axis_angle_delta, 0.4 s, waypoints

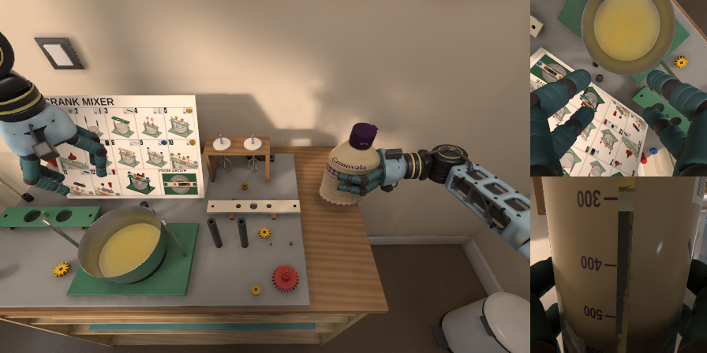R 530 -183 1049, 10 98 -19, -99 10 -2, 61, tips 19 -37 130, 19 40 131, -19 37 131, -19 -36 131. L 419 332 1162, 0 0 -100, -65 76 0, 45, tips 18 31 131, 19 -30 131, -19 -30 131, -19 30 131. Base. Head 0 50. Camera 131 0 1500, 64 0 -77, 0 -100 0

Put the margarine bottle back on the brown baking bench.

right position: 0.1 0.3 -5.4; rotation: -0.99 0.02 0.17 0.1; gripper: 4.6; thumb: 0.0 2.4 -0.5; index: -0.1 -3.6 -0.9; middle: -0.1 -3.6 -1.0; ring: -0.1 3.5 -1.0
left position: 0.0 0.0 0.0; gripper: 4.5; thumb: 0.0 0.0 0.0; index: 0.0 -0.1 0.0; middle: 0.0 0.0 0.0; ring: 0.0 0.0 0.0
base: 0.0 0.0 0.0
